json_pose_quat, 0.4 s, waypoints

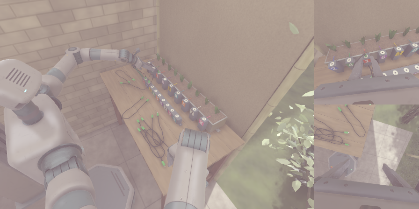R 408 -445 259, 0 0 -100, 0 -100 0, 128. L 815 338 170, 77 -17 -62, -22 -98 0, 29. Base. Camera 215 -558 885, 40 56 -73, 80 -60 -1
{"right": {"position": [0.408, -0.445, 0.259], "rotation": [0.001, -1.000, -0.001, 0.002], "gripper": 0.128}, "left": {"position": [0.815, 0.338, 0.170], "rotation": [0.047, 0.894, -0.101, 0.434], "gripper": 0.029}, "base": [0.000, 0.000, 0.000]}

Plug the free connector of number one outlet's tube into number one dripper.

{"right": {"position": [0.405, -0.445, 0.260], "rotation": [0.001, -1.000, -0.001, 0.001]}, "left": {"position": [0.808, 0.345, 0.183], "rotation": [0.032, 0.891, -0.090, 0.443], "gripper": 0.030}, "base": [0.000, 0.000, 0.001]}
